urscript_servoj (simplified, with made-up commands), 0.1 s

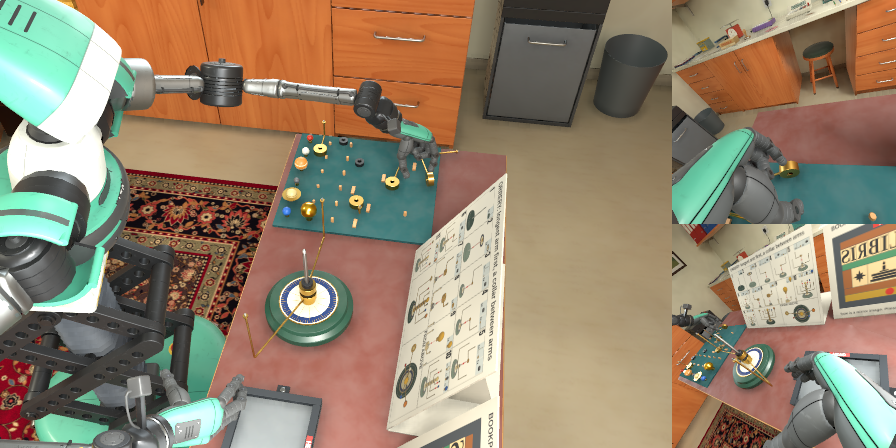R joints 107 134 -107 127 -45 59 -172, 296 -336 923, -9 88 -48, 96 -5 -27, 96, tips 15 -12 123, 21 106 124, 4 106 125, -13 107 122, -28 104 102. L joints 73 32 -56 60 47 -55 43, 740 230 814, 7 -24 -97, -97 -26 -1, 29, tips 15 -16 125, 15 -77 126, 6 -44 74, -10 -40 66, -21 -39 60. Torso joints 189. Base. Camera 493 -870 1869, 3 67 -74, 100 -7 -2
right: servoj([1.8697, 2.3304, -1.8613, 2.2251, -0.7857, 1.0263, -3.0085])
right: rq_move(0)
right: set_thumb([0.015, -0.012, 0.123])
right: set_index([0.021, 0.106, 0.124])
right: set_middle([0.004, 0.106, 0.125])
right: set_ring([-0.013, 0.107, 0.122])
right: set_little([-0.028, 0.104, 0.102])
left: servoj([1.2725, 0.5498, -0.9694, 1.0390, 0.8287, -0.9560, 0.7586])
left: rq_move(177)
left: set_thumb([0.015, -0.016, 0.125])
left: set_index([0.015, -0.077, 0.126])
left: set_middle([0.006, -0.044, 0.074])
left: set_ring([-0.010, -0.040, 0.066])
left: set_little([-0.021, -0.039, 0.060])
set_torso([0.189])
set_base([0.000, 0.000, 0.0000])

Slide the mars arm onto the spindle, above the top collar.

left: servoj([1.2635, 0.5439, -0.9701, 1.0269, 0.8240, -0.9409, 0.7567])
left: rq_move(178)
left: set_ring([-0.010, -0.041, 0.066])
set_base([0.000, 0.000, -0.0001])
